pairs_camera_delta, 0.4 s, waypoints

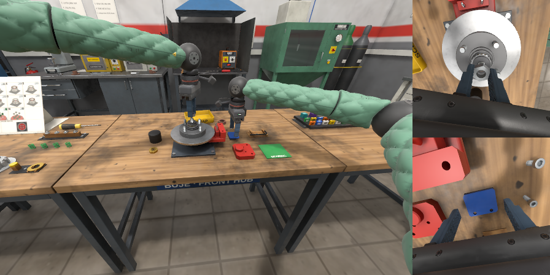R 140 -38 756, 0 85 53, -10 -52 85, 78. L -61 -105 638, 0 85 53, -28 51 -82, 26. Base. Head -6 31. Camera 409, 0 -85 -53

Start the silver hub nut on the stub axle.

R: position x=+0 y=+0 z=+0 | L: position x=-1 y=+12 z=+6 grip=-26 | base forward=+0 left=+0 turn_left=+0.0
